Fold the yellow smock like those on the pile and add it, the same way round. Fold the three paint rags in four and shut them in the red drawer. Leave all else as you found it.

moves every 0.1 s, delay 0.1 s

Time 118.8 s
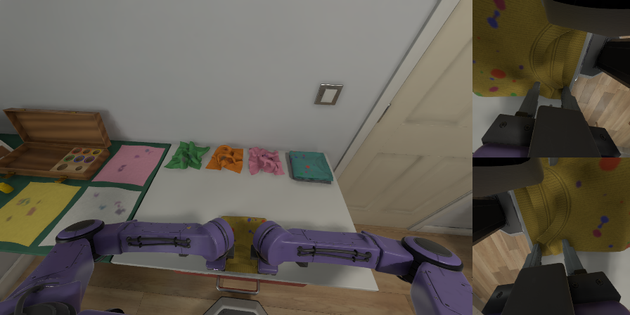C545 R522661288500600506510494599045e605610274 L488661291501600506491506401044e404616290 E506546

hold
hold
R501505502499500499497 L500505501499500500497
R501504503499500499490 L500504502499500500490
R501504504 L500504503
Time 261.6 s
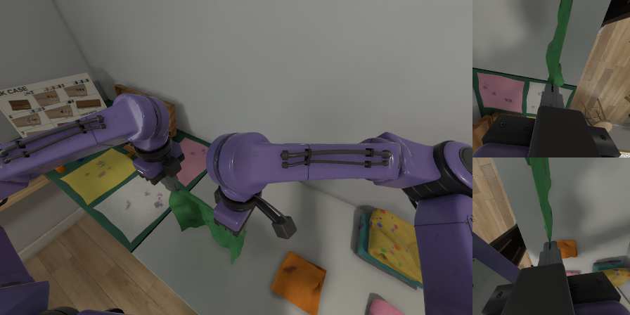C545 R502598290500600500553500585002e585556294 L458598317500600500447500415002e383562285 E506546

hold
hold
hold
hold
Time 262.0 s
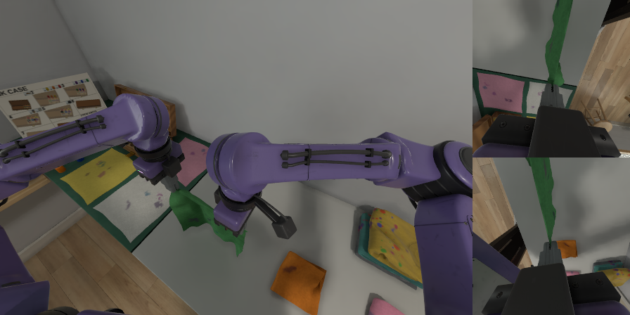C545 R502598290500600500553500585002e585556294 L458598317500600500447500415002e383562285 E506546

hold
hold
hold
hold
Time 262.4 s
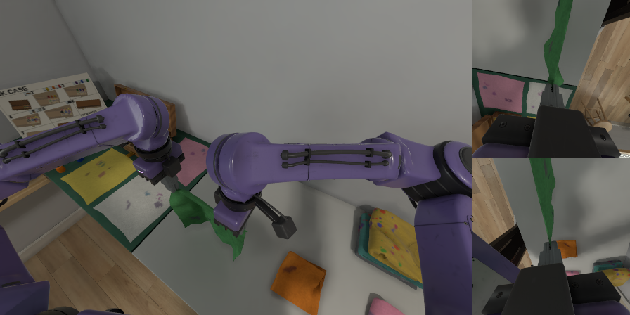C545 R502598290500600500553500585002e585556294 L458598317500600500447500415002e383562285 E506546

hold
hold
hold
hold
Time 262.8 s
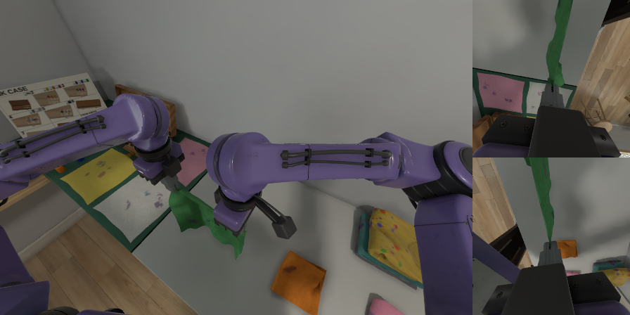C545 R502598290500600500553500585002e585556294 L458598317500600500447500415002e383562285 E506546

hold
hold
hold
hold
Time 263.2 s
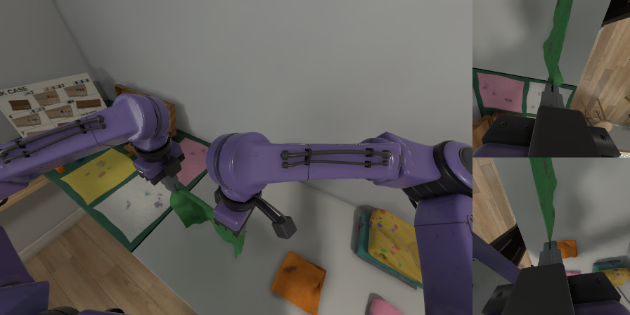C545 R502598290500600500553500585002e585556294 L458598317500600500447500415002e383562285 E506546

hold
hold
hold
R503506503 L502506503
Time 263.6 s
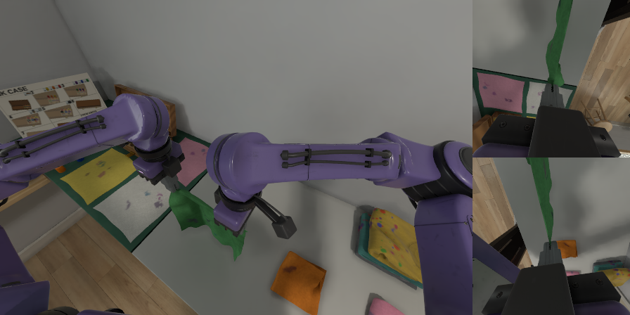C545 R502598290500600500553500585002e585556294 L458598317500600500447500415002e383562285 E506546

R505512506 L504512506
R507517508 L506517509
R508519510 L507519511
R508520511e508519501 L507520512
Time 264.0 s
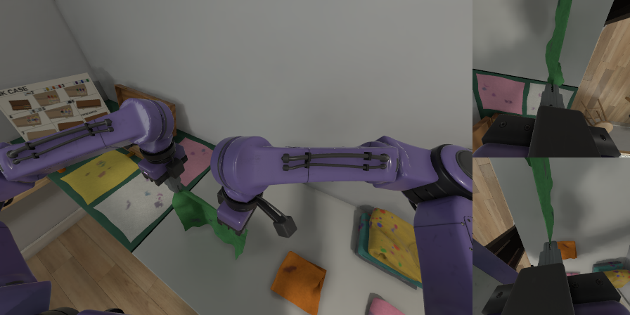C545 R504602292500600500553500585002e587558294 L460602319500600500447500415002e384564287 E506546

R509520513e507522501 L508520513
R510520515 L509520515
R512521516 L510521517
R513522518 L511521519e511513513
